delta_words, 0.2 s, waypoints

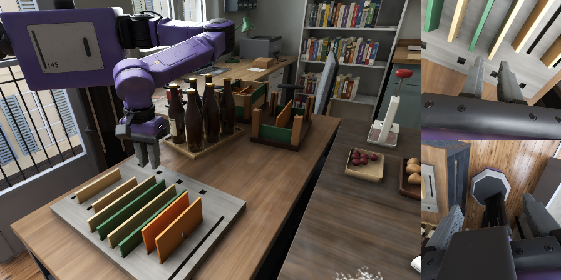R -671 32 543, 0 100 0, -97 0 22, 94. L -169 346 525, 0 100 1, -94 0 34, 24. Base. Camera 446, -2 48 88, 100 4 0

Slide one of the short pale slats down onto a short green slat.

R down 1 tipaway 0 L left 50 down 10 near 39 cw 8
